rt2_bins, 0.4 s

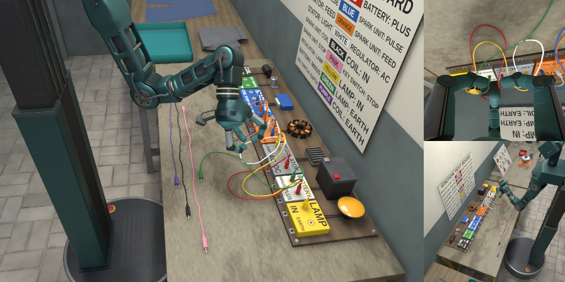R 451 -210 146, 43 -13 -89, 64 75 20, 23, tips 0 -20 137, 17 10 137, -18 10 137. Base. Camera 233 -894 755, 13 75 -65, 99 -14 3

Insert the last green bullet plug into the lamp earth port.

0 98 145 121 101 172 154 214 128 128 128 128 128 128 128 128 128 128 128 128
